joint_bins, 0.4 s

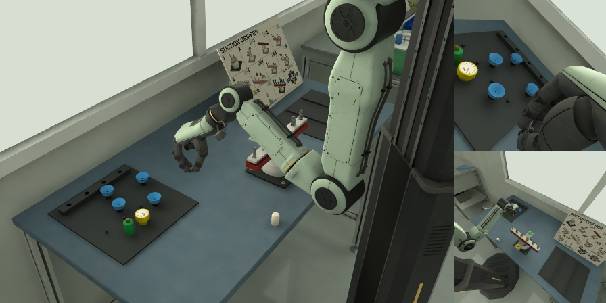R joints 48 -6 124 16 -83 -23, 412 -264 118, 1 1 -100, 92 -39 1, 6, tips 19 44 149, 30 69 150, 8 70 149, -13 50 71. Torso joints 737. Base. Camera 411 812 916, -8 -82 -57, -100 10 -1

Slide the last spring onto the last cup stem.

185 121 158 158 89 90 0 128 128 128 128 128 128 128 128 128 128 128 128 128 128 128 128
